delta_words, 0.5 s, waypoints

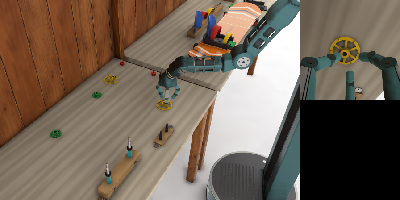R 104 1001 1237, 0 100 0, 80 0 -61, 45, tips 0 -31 152, 26 15 152, -27 15 153. Base. Camera 1855, 1 63 77, 100 -1 0

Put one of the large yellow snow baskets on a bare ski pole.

R left 17 down 5 away 8 ccw 9 open 1t500500500i500501500m500500500
